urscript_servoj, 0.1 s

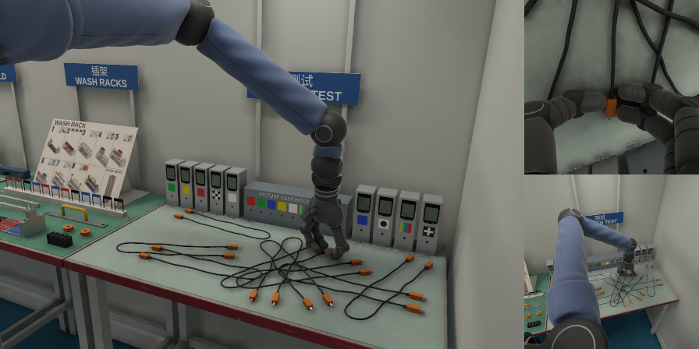R joints 96 4 126 92 53 -3 122, 702 -663 5, 13 -2 -99, 61 79 6, 13, tips 0 -18 158, 15 17 160, -15 17 160. Torso joints 769. Base. Camera -308 -783 543, 91 28 -30, 30 -96 2
servoj([1.6791, 0.0714, 2.1940, 1.6023, 0.9229, -0.0524, 2.1307])
rq_move(234)
set_thumb([0.000, -0.018, 0.158])
set_index([0.015, 0.017, 0.160])
set_middle([-0.015, 0.017, 0.160])
set_torso([0.769])
set_base([0.000, 0.000, 0.0000])

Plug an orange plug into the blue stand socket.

servoj([1.6776, 0.0777, 2.1974, 1.5979, 0.9264, -0.0560, 2.1288])
rq_move(246)
set_thumb([0.000, -0.015, 0.158])
set_index([0.015, 0.012, 0.160])
set_middle([-0.015, 0.012, 0.160])
set_base([0.000, 0.000, 0.0002])
